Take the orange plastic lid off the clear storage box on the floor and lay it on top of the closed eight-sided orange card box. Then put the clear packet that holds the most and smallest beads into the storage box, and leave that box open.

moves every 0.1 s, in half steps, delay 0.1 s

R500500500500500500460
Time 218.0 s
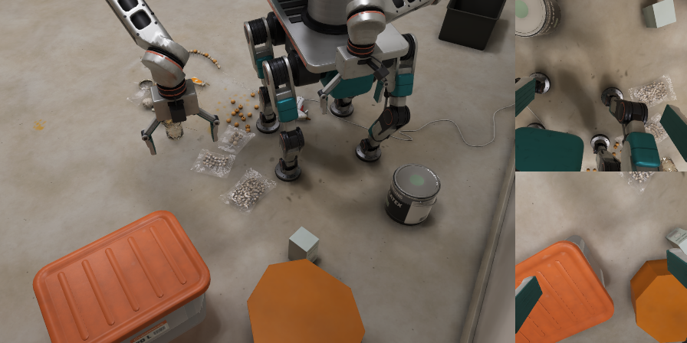C549 R450703449500600500596500527144e409585501 L558702482500600500404500473144e622635537

R492500499497494501460 L509498500
R482502497492484503460 L524496500
R464502493484468506500 L540494498
R449502487476454509460 L551494498
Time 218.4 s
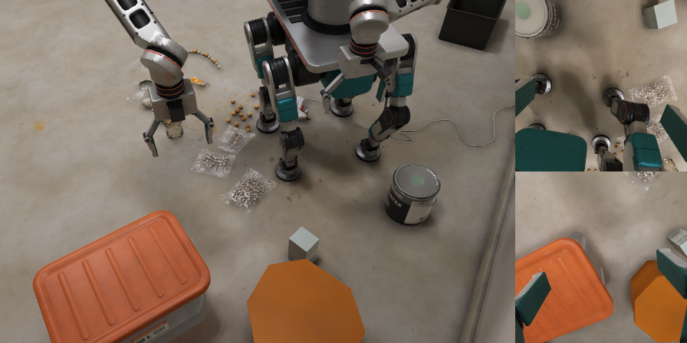C549 R447703448498600495593503536104e408583502 L562701482500600500404500473144e625635538

R437502484472446510460 L561492496
R433504484471442511460 L567492496
R433504484471442511469 L573490497e556500511
R433504484468442512500 L579490495
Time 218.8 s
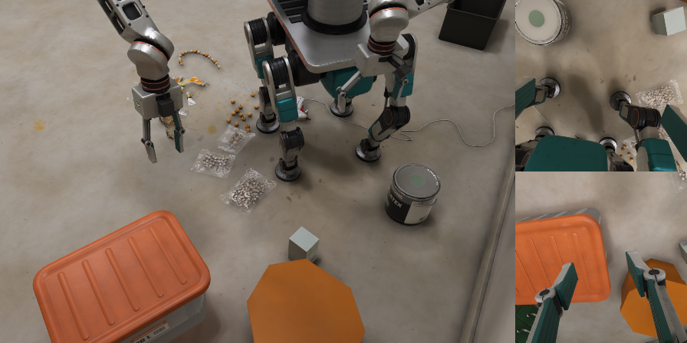C549 R435704445497597477575518564055e405576503 L574699481500600500404500473144e633636541

R434502482468442512500 L583488495
R435504485469440511500 L585488495
R435502483469440511500 L587488494
R437504486471440511500 L589488495
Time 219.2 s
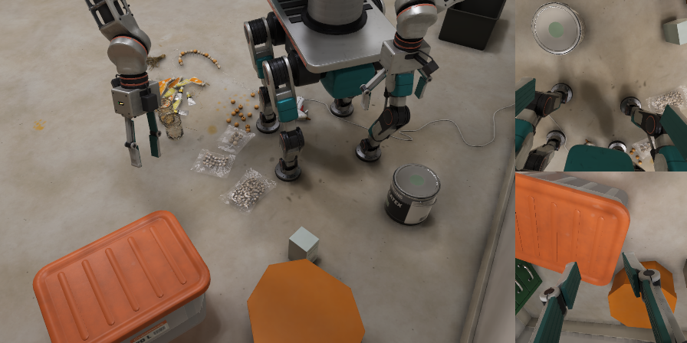C549 R422704441504590456541538583055e403572507 L591697480500600500404500473144e644635544

R437504486470442513500 L592488494
R435504485468442512500 L591488496e567484512
R432504486468442512500 L589488495
R431502488470442513500 L585488495
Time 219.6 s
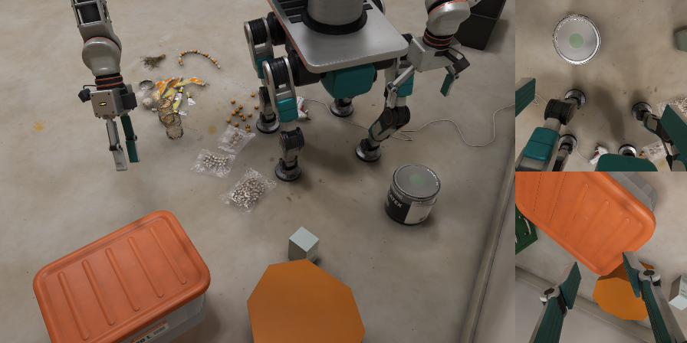C549 R410705438516581444507556583055e404580521 L607695480500600500404500473144e656632547

R433502488470442513500 L580490496
R436504487469442511500 L576490496
R444504489472446510500 L570492495
R454504491476454509500 L565492496
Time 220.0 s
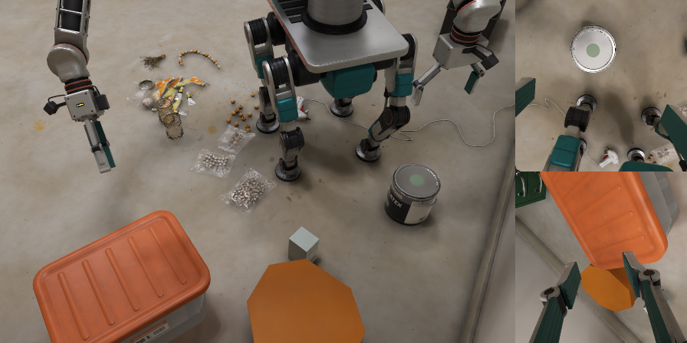C549 R399705436532572439475569568055e411595524 L621693479500600500404500473144e666629550

R464502493482466507500 L558492497
R472500494487476505500 L551492498
R482500497492484503500 L536496498
R492500499
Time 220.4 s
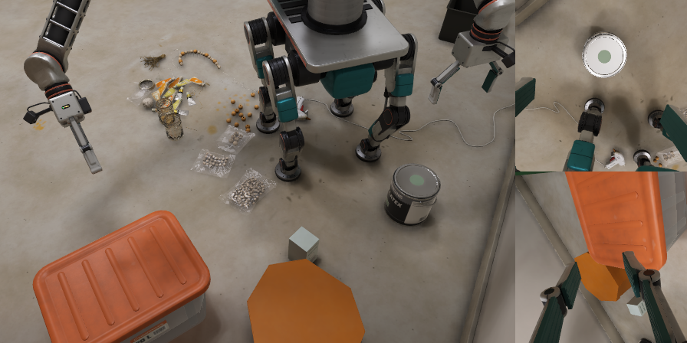C549 R394706435539568438464573558055e417603513 L629692478500600500404500473144e672626551

hold
hold
hold
R497504501 L499504502
R498516506e498508499 L498516506502500501500e505512498
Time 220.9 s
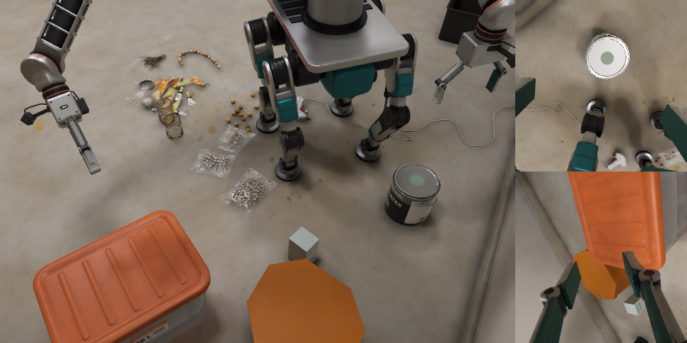C549 R394706435540568439463573558055e418603512 L630692478500600500404500473144e672626551

R499530508502500501500e496520498 L499532508e507528499
R498546510e494532498 L498548510504500502500e508546497
R497556507502500501500e502546490 L499558508e505554498
R496566509502500501500e511558479 L499568508502500501500e505560498
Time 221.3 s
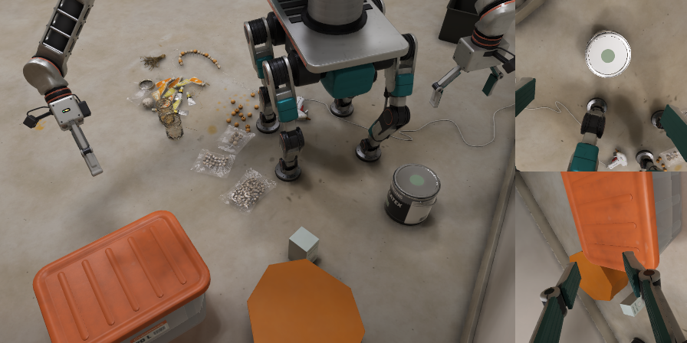C549 R394712437539569440463572559055e417608511 L629698480499600502404500473144e673633551

R497562507502500501500e508556482 L499564506e505560498
R498558504e505552485 L499558502500500500500e503560497
R498552504e500546491 L499552502500500500500e503560497
R498552504e500546491 L499552502e501560498
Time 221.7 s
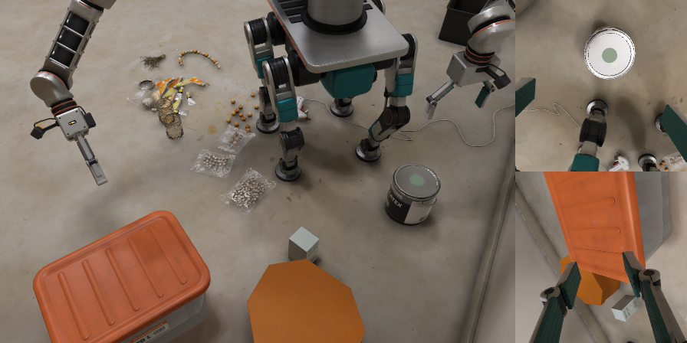C549 R393723439539570441462571560055e419618508 L629710482499600503404500473144e674644551

R500550500500500500500e500544491 L499550502e501560498
R500550500e501544492 L500550500500500500500e500560500
R500548500e501544492 L500548500e498560499
R501546498e501544492 L501548498e497560501
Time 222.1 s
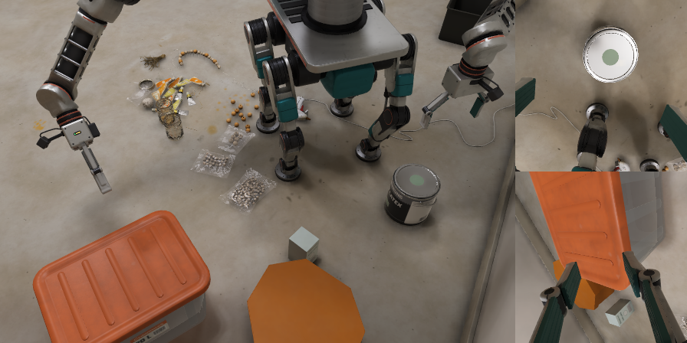C549 R393733439539571441462571560055e419626506 L629720482499600503404500473144e674655551

R502546496e502546490 L501546498e497558501
R501544494e502544490 L502544496498500499500e496558500
R501546494498502499500e503546488 L501544494e492558503
R501544492e503546488 L501540492496500498500e490556502
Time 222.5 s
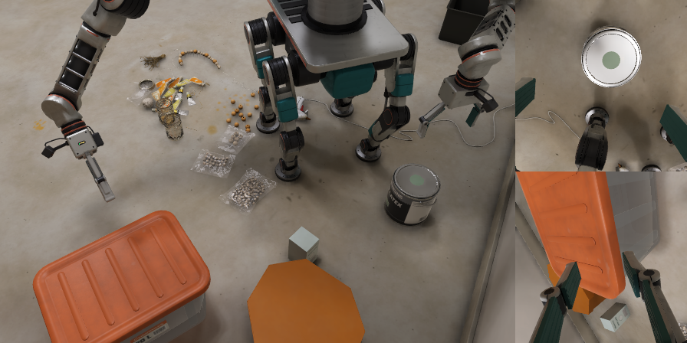C549 R393741438539571441462571560055e419635504 L629728482499600503404500473144e673665551

R502542490496500498500e505546489 L502538490e488556503
R504534486496500500500e500538496 L503532488496500498500e485556504
R504524486496500500500e496528498 L503522488496500498500e482548505
R505510485496500498500e497516497 L504508486e482530505
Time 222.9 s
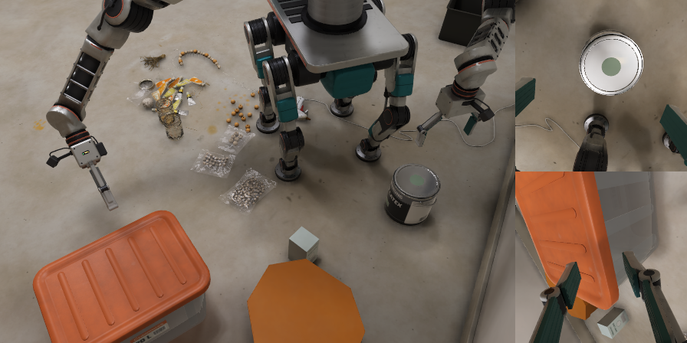C549 R394748437539569440463572559055e419642503 L629735480500600502404500473144e671675552

hold
R502500496498500499500 L502500496498500499500
hold
L498504504
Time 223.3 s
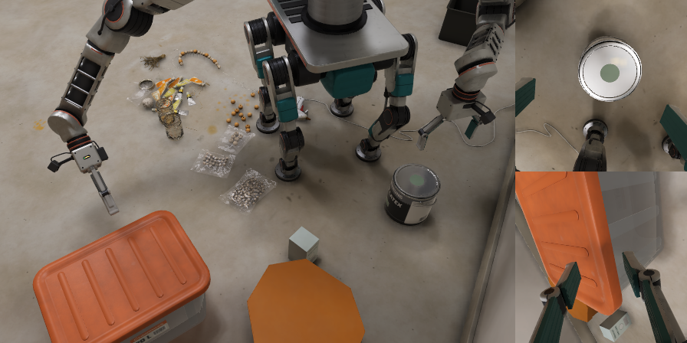C549 R394749435540568438463573557055e419643502 L630735478500600500404500473144e669677552

hold
R499502502
R504510495
R510518487
